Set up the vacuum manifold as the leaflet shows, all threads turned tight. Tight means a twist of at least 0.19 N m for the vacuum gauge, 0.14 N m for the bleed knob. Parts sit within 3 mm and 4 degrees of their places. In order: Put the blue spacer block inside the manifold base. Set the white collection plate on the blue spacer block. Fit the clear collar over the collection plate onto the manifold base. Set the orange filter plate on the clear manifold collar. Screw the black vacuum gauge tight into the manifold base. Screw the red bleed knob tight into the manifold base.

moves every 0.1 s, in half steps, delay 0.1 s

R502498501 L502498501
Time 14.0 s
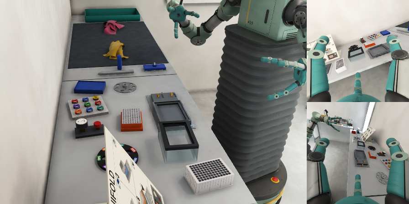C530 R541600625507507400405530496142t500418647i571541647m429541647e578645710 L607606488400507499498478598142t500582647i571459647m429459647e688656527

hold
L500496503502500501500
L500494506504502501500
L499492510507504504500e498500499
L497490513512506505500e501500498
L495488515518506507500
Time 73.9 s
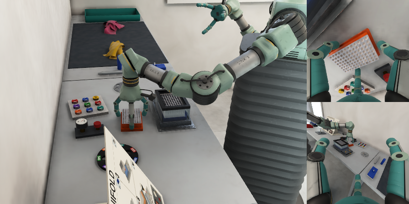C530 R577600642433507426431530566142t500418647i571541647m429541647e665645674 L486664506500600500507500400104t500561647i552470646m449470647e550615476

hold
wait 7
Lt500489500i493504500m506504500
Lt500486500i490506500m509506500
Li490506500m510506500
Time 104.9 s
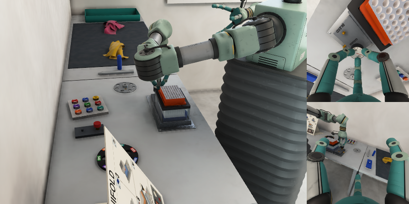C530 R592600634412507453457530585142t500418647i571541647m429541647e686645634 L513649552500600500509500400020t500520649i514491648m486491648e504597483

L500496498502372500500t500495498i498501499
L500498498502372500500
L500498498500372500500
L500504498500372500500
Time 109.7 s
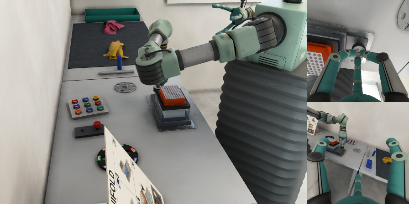C530 R592600634412507453457530585142t500418647i571541647m429541647e686645634 L514649552500600500415500553012t500514646i512493647m488493646e505601483

L500496498502356500500e494474499
L502498499502356500500
L502498499500354500500
L502498499500354498500
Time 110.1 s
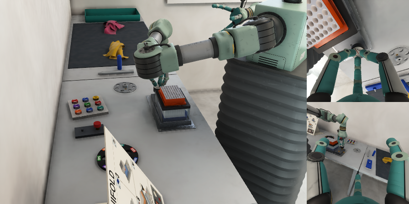C530 R592600634412507453457530585142t500418647i571541647m429541647e686645634 L513649552500600500405500467012t500514646i512493647m488493646e504596482

L500498498500354500500
L500498498500356500500
L502496499500356500500e496478501
L502496499500356500500
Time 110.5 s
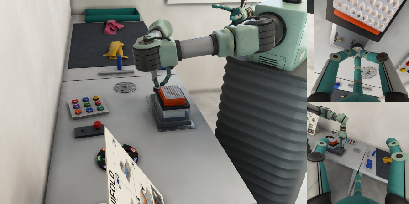C530 R592600634412507453457530585142t500418647i571541647m429541647e686645634 L513649552500600500467500406012t500514646i512493647m488493646e503590482

L502498499500354500500
L500498498500354500500
L500498498502354500500
L500500498502356500500
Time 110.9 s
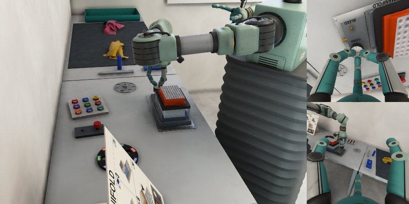C530 R592600634412507453457530585142t500418647i571541647m429541647e686645634 L513649552500600500553500415012t500514646i512493647m488493646e502585483

L502512499500356500500e499494506
L502524499500372498500e499500504
L502522499500454500500e500514506
L502518499500550500500
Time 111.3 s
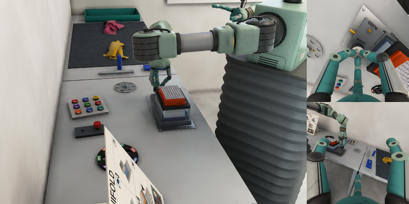C530 R592599634412507453457530585142t500418647i571541647m429541647e686645634 L513650552500600500598500482011t500514646i511494646m488493646e502582483

L500518498498620500500
L501518496498642500500t500500501i501500501
L501518496498648500500i502500501m501500501
L501518496500648500500
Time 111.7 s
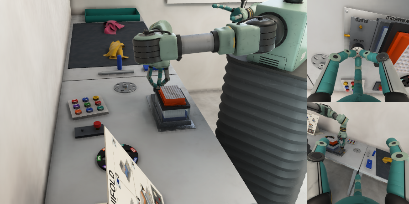C530 R592600634412507453457530585142t500418647i571541647m429541647e685645634 L513650552499600500568501427011t500513646i510493646m487494646e502585483

L503518497500648500500
L503518497500648498500t500501501i503500501m501499501
L503518497498648500500e506542500
L503518497498650500500t500501502i503500502
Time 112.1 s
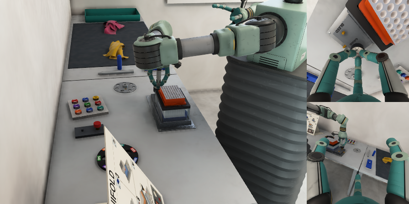C530 R592600634412507453457530585142t500418647i571541647m429541647e685645634 L513650552499600501485501401011t500513646i511493646m488494646e502588483

L505518495498650500500m501499501
L505518495499648498500
L505518495499648498500
L503518495499648498500i504500501
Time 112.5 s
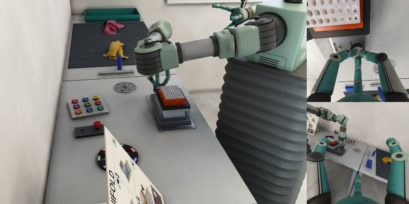C530 R592600634412507453457530585142t500418647i571541647m429541647e686645634 L513650552499600500413499450010t500513647i511493647m488493647e503593483

L504518493498650500500t500502501e511544499
L504518493498648500500m502499501e512546503
L504518493498648500500e512546501
L504518493498648500500e512544501
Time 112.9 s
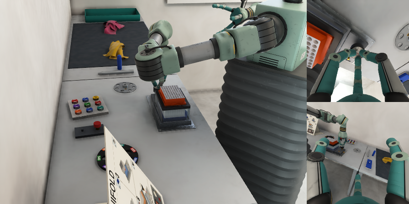C530 R592600634412507453457530585142t500418647i571541647m429541647e686645634 L513650553499600501407499536011t500513647i512494647m488494647e504598483

L502518492498650500500t500502501e512544501
L500518492498650500500e514544503
L500518492498648500500e515546506
L500518494498648501500m500498500
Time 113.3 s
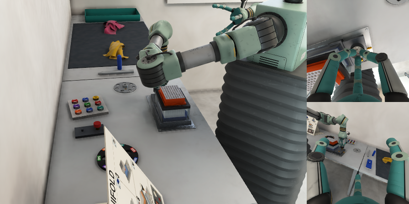C530 R592600634412507453457530585142t500418647i571541647m429541647e686645634 L514650553500600501471499596011t500513647i512494647m489494647e506604483

L500516494498648501500t500502500
L500514494498640501500
L500514494498598500500i502499502
L500512494498552500500t500502501i502498502
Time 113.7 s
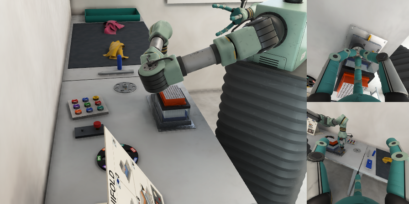C530 R592600634412507453457530585142t500418647i571541647m429541647e685645634 L514651552500600501554499584011t500514646i512494646m488494646e508609484

Lm501497501
hold
hold
L501500496500452500500i503497502e498494500
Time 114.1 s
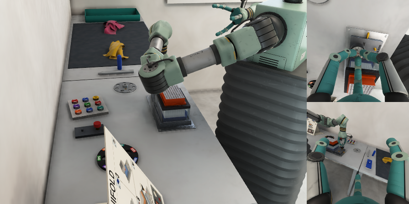C530 R592600634412507453457530585142t500418647i571541647m429541647e686645634 L514651552500600500564500577011t500514646i512494646m488494646e508610484

L501488496500402500500
L501486496500364500500m499497501
L501488496500356500500t500499500m499500500
L501494496500356500500i499501499m499502500e489466495
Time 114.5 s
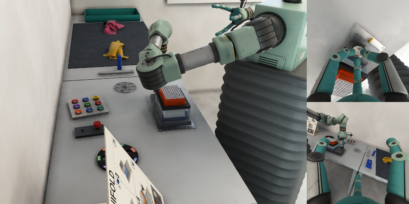C530 R592600634412507453457530585142t500418647i571541647m429541647e686645634 L513649552500600500511500599015t500515647i514492648m489491647e506606484

L503496497500356500500i498501499
L502498499500356500500
L500496498500354500500
L500498498500354500500
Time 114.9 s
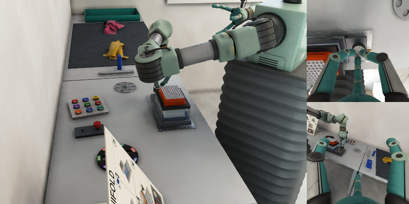C530 R592600634412507453457530585142t500418647i571541647m429541647e686645634 L514649552500600500430500571013t500514647i513492647m488493647e505599483

L500498498500354500500e495476503
L502498499500356500500
L502496499500356500500
L500496498500356500500
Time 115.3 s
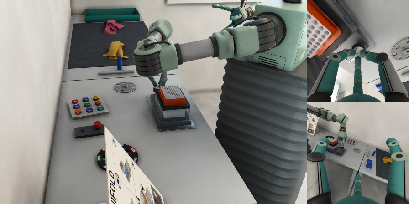C530 R592599634412507453457530585142t500418647i571541647m429541647e686645634 L514649552500600500401500489012t500514647i512492647m488493647e503594482

L500498498500354500500
L500498498500354500500
L502498499500354500500
L502498500502356500500e497480503
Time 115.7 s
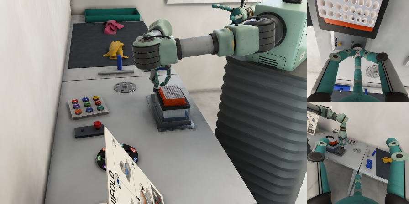C530 R592600634412507453457530585142t500418647i571541647m429541647e686645634 L514649552500600500447500415012t500514647i512492647m488493647e503588482

L502498500502356500500
L500498498500356500500
L500496498500354500500
L500498498500354500500
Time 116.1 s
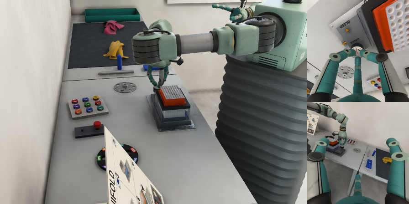C530 R592600634412507453457530585142t500418647i571541647m429541647e686645634 L513649552500600500532500405012t500514647i512492647m488493647e502584483

L502500499500354500500
L502512499500356500500e499492506
L502522499500372500500
L502522499500454500500
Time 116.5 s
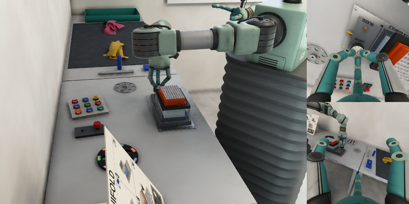C530 R592600634412507453457530585142t500418647i571541647m429541647e686645634 L513650552500600500594500466012t500514647i512493647m488493647e502580483

L501518496500550500500
L501518496500620500500
L501518496500642500500i500501500m501500500
L501518496498646500500
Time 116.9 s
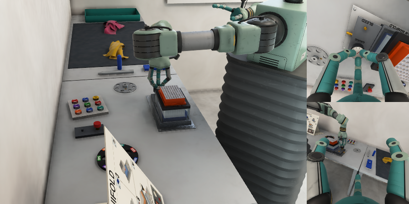C530 R592600634412507453457530585142t500418647i571541647m429541647e686645634 L514650552499600501582501443012t500513646i511493646m487493647e502581483

L501518496498648500500
L501518496498650500500
L503518497498650500500i501501500m502499500
L503518495498648500500e505540497
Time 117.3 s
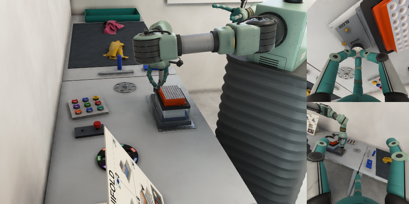C530 R592600634412507453457530585142t500418647i571541647m429541647e686645634 L513651552499600500507500400012t500514646i511493646m487494646e502584483

L503518495499648498500e506544500
L503518495499648498500
L503518495499648498500i501502501
L503518495500648500500m502499501
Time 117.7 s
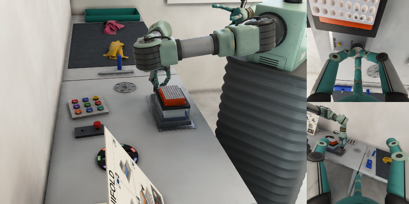C530 R592600634412507453457530585142t500418647i571541647m429541647e686645634 L513651552499600500427500432012t500513646i512493646m488493646e503589483

L504518493500648500500
L504518493498648500500
L504518493498648500500m502498500
L502518492496650499500m503498500
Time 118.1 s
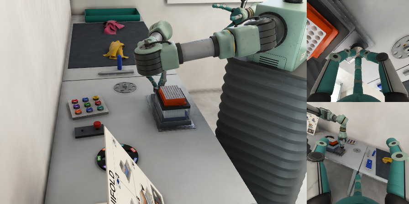C530 R592600634412507453457530585142t500418647i571541647m429541647e686645634 L513651553499600501401499515011t500514647i512493646m488494647e503594482

L502518492498650500500e510544501
L502518492498650500500e512546503
L502518492498648500500i502501501e512548501
L501518494498648500500
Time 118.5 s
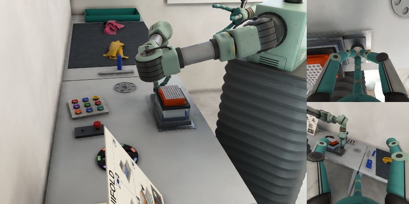C530 R592600634412507453457530585142t500418647i571541647m429541647e686645634 L514651553499600501450499587010t500514647i511493646m489493646e504599482

L501516494498648500500m500498501
L501514494498648500500t500500501
L501512494498640500500i503501501
L501512494498600500500m499498501
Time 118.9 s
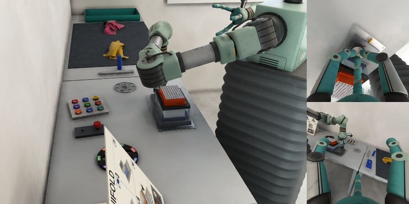C530 R592600634412507453457530585142t500418647i571541647m429541647e685645634 L514651553500600501536499593010t500514647i511493646m490493646e506604483

hold
Lm498499501
Li503501501
hold
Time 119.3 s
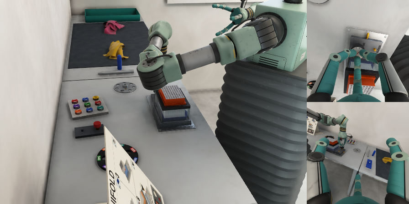C530 R592600634412507453457530585142t500418647i571541647m429541647e685645634 L514651553500600501564499577010t500513647i511493646m490493646e507606483

L500510494498494500500m497499501
L500500494498452500500e498494500
L500490494498404500500
L499488496498370501500i502500501m497500501
L501488496500358502500i500499501m500501500
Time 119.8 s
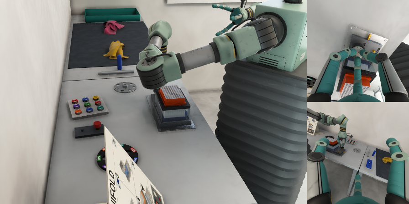C530 R592600634412507453457530585142t500418647i571541647m429541647e686645634 L514651552501600500542500591012t500514647i513495647m488492647e506604483

L503492497500356500500t500500499i498499499
L503496497500354500500i498499499e494474499
L502496499500354500500
L502498500500356500500
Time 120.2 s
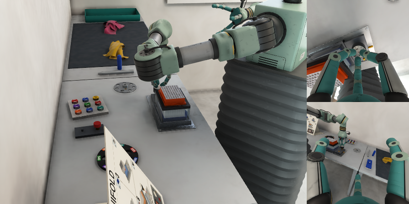C530 R592600634412507453457530585142t500418647i571541647m429541647e686645634 L514649552500600500457500590012t500514647i512494647m488493647e504597482

L500498500500356500500
L500498498500356500500
L500496498500354500500
L502498499500354500500
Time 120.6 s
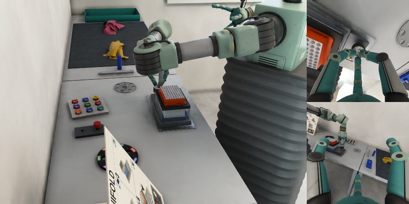C530 R592600634412507453457530585142t500418647i571541647m429541647e686645634 L513649552500600500403500523012t500514646i512494647m488493647e503592482

L502498499500354500500
L500498498500356500500
L500498498500356500500e497482503
L502498499500356500500
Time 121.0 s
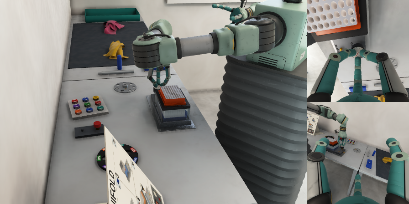C530 R592600634412507453457530585142t500418647i571541647m429541647e686645634 L513649552500600500422500438012t500514646i512494647m488493647e502587482

L502498499500354500500
L502496499500354500500
L500496498500354500500
L502498499500356500500
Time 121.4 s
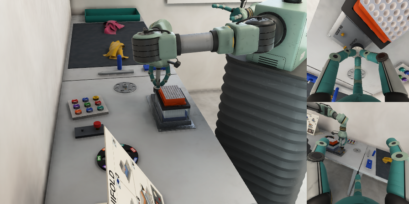C530 R592600634412507453457530585142t500418647i571541647m429541647e686645634 L513649552500600500500500400012t500514646i512494647m488493647e502583483

L500498498500356500500
L502502499500356500500
L500512498500354500500
L502522499500370500500
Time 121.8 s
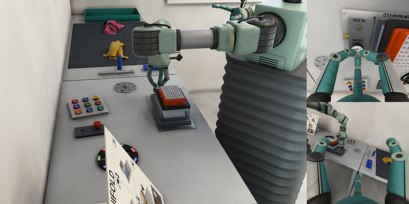C530 R592600634412507453457530585142t500418647i571541647m429541647e686645634 L513649552500600500578500437012t500514646i512494647m488493647e502578484

L500520498502454500500e501516504
L503516497500550500500
L503516497500620500500
L503516497498642500500i500499501
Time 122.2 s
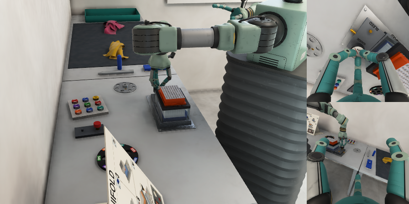C530 R592599634412507453457530585142t500418647i571541647m429541647e686645634 L513651552499600501596501471011t500513646i511494646m488493646e502578484

L503516497499648498500
L503516497499648498500t500501501i501499501
L503516495499648498500
L503516495500648500500
